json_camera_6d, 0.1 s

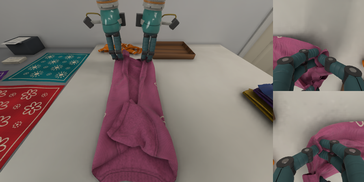R 36 -134 383, -7 66 75, 0 75 -66, 0, tips 0 -7 144, 12 10 146, -12 6 145. L -69 -141 387, 6 64 76, 2 -77 64, 0, tips 0 7 143, 12 -8 145, -12 -10 145. Base. Head 0 45. Camera 1048, 0 -71 -71
{"right": {"position": [0.036, -0.134, 0.383], "rotation": [0.997, 0.046, 0.058, 0.004, 0.749, -0.662], "gripper": 0.000, "thumb": [0.000, -0.007, 0.144], "index": [0.012, 0.010, 0.146], "middle": [-0.012, 0.006, 0.145]}, "left": {"position": [-0.069, -0.141, 0.387], "rotation": [-0.998, 0.027, 0.056, 0.016, -0.766, 0.642], "gripper": 0.000, "thumb": [0.000, 0.007, 0.143], "index": [0.012, -0.008, 0.145], "middle": [-0.012, -0.010, 0.145]}, "base": [0.000, 0.000, 0.000], "head": [0.002, 0.787]}

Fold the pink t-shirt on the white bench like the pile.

{"right": {"position": [0.037, -0.135, 0.364], "rotation": [0.997, 0.047, 0.056, -0.005, 0.804, -0.594], "gripper": 0.000, "thumb": [0.000, 0.004, 0.139], "index": [0.012, -0.001, 0.142], "middle": [-0.012, 0.000, 0.142]}, "left": {"position": [-0.069, -0.142, 0.367], "rotation": [-0.998, 0.029, 0.052, 0.007, -0.814, 0.580], "gripper": 0.000, "thumb": [0.000, -0.001, 0.139], "index": [0.012, 0.000, 0.142], "middle": [-0.012, -0.001, 0.142]}, "base": [0.000, 0.000, 0.000], "head": [0.002, 0.785]}
